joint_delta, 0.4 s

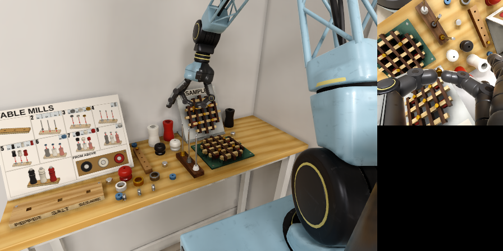R joints 23 27 21 102 2 54 -64, 696 -20 220, -2 19 -98, 52 84 16, 5, tips 0 -17 158, 30 94 176, 0 12 160, -30 95 176. Torso joints 524. Base. Camera -73 313 547, 83 -34 -44, -38 -93 -1

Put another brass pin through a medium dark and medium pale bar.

R573540540474428555216495t500504498i500500500m500492496r500500500 B500500500
